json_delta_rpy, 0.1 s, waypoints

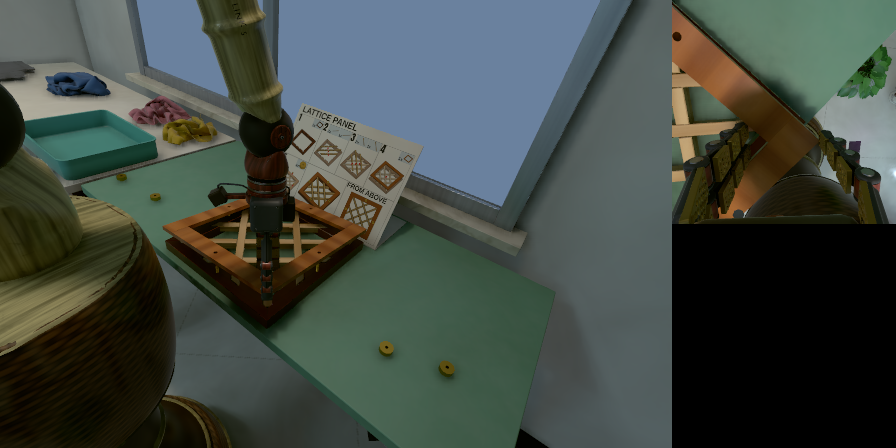R 291 -239 104, -8 -8 -99, -77 -63 12, 78. Base. Camera -67 -546 567, 73 37 -57, 52 -85 12

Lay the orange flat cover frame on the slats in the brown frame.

{"arm": {"position": {"x": 0.6, "y": 0.1, "z": -1.8}, "rotation": {"roll": 0.5, "pitch": -0.7, "yaw": -0.1}, "grip": 0.51}, "base": {"forward": 0.1, "left": -1.0, "turn_left": 0.0}}
